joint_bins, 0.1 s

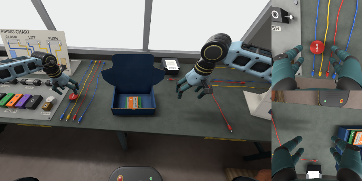R joints 100 61 -95 113 96 -91 -39, 437 -242 181, 0 0 -100, -1 100 0, 73, tips 19 -45 131, 19 45 131, -19 45 131, -19 -44 131. L joints 102 55 -122 75 -79 68 -73, 544 396 71, 5 0 -100, 1 -100 0, 71, tips 18 44 131, 19 -44 131, -19 -44 131, -19 44 131. Torso joints 660. Base. Head 0 51. Camera 130 0 575, 63 0 -77, 0 -100 0

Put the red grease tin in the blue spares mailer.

128 128 128 128 128 128 128 168 128 128 128 128 128 128 128 128 128 128 128 128 123 127 128 126 128 124 128 164 128 128 128 128 128 128 128 128 128 128 128 128 128 128 128 128 128 128
